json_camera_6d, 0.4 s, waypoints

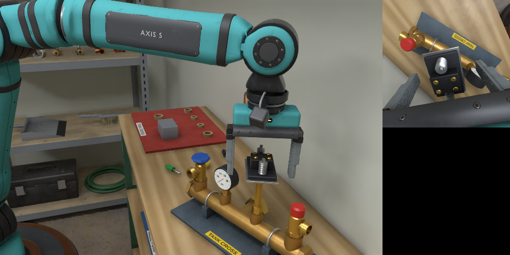R 130 77 618, 0 92 38, -99 -4 10, 101. Camera 494, 0 -92 -39
{"arm": {"position": [0.130, 0.077, 0.618], "rotation": [-0.112, 0.379, -0.919, -0.994, -0.039, 0.105], "gripper": 0.101}}

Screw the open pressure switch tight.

{"arm": {"position": [0.130, 0.077, 0.618], "rotation": [-0.110, 0.380, -0.918, -0.994, -0.039, 0.103], "gripper": 0.045}}
